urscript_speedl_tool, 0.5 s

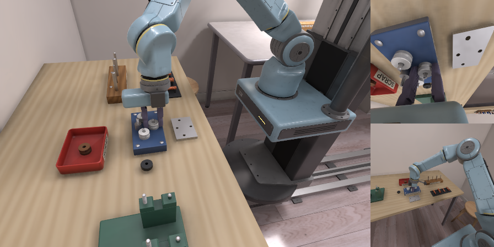R -56 347 418, 3 98 -17, 97 1 23, 24. Base. Camera 384, 2 64 77, 100 -4 0

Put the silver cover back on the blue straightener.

speedl(in_tool([-0.008, 0.007, -0.046, 0.00, 0.08, 0.00]), a=5)
rq_move(116)
set_base([0.000, 0.000, 0.000])
